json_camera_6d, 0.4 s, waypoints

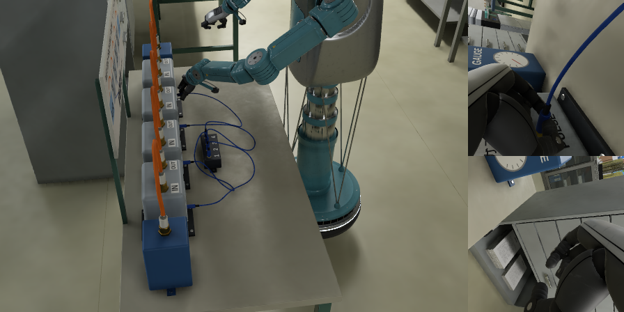R -87 -556 2317, -7 31 95, -99 9 -10, 13, tips 18 27 106, 17 67 107, 6 44 74. L -217 -233 2110, -53 70 48, 12 62 -77, 0, tips 19 -35 105, 19 -55 107, 6 -44 63. Base. Camera 1204, -1 -78 -63
{"right": {"position": [-0.087, -0.556, 2.317], "rotation": [0.120, 0.946, -0.300, -0.990, 0.093, -0.102], "gripper": 0.013, "thumb": [0.018, 0.027, 0.106], "index": [0.017, 0.067, 0.107], "middle": [0.006, 0.044, 0.074]}, "left": {"position": [-0.217, -0.233, 2.110], "rotation": [0.839, 0.351, 0.416, 0.124, 0.620, -0.775], "gripper": 0.000, "thumb": [0.019, -0.035, 0.105], "index": [0.019, -0.055, 0.107], "middle": [0.006, -0.044, 0.063]}, "base": [0.000, 0.000, 0.000]}

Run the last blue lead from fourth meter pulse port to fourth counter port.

{"right": {"position": [-0.088, -0.556, 2.318], "rotation": [0.121, 0.946, -0.300, -0.990, 0.094, -0.101], "gripper": 0.013, "thumb": [0.018, 0.027, 0.106], "index": [0.017, 0.067, 0.107], "middle": [0.006, 0.043, 0.074]}, "left": {"position": [-0.235, -0.233, 2.102], "rotation": [0.836, 0.352, 0.421, 0.129, 0.620, -0.774], "gripper": 0.000, "thumb": [0.021, -0.055, 0.094], "index": [0.023, -0.036, 0.094], "middle": [0.006, -0.045, 0.063]}, "base": [0.000, 0.000, 0.000]}
